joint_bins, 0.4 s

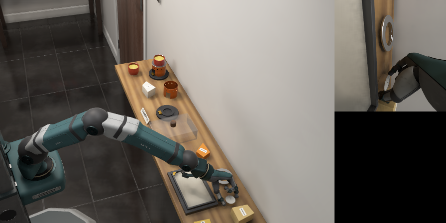R joints 38 47 71 6 -60, 663 -499 19, 7 -72 -69, 100 10 0, 31, tips 15 15 125, 15 78 125, 6 44 74. Torso joints 477. Camera 5 -1106 1212, 38 64 -67, 88 -48 4

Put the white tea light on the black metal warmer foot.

128 128 128 128 128 59 128 133 128 128 123 128 128 128 128 128
